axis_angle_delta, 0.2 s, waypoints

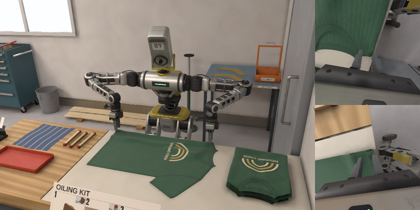R 263 -267 853, 3 -1 -100, -100 0 -3, 28. L 260 355 852, 4 0 -100, -100 -1 -4, 28. Base. Camera 1726 554 1729, -86 -31 -40, -32 95 -4

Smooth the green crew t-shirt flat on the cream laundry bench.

right position: 0.4 0.0 1.6; rotation: -0.54 0.84 0.00 0.1
left position: 0.3 0.0 1.7; rotation: 0.13 0.93 -0.33 0.2
base: 0.0 0.0 0.0
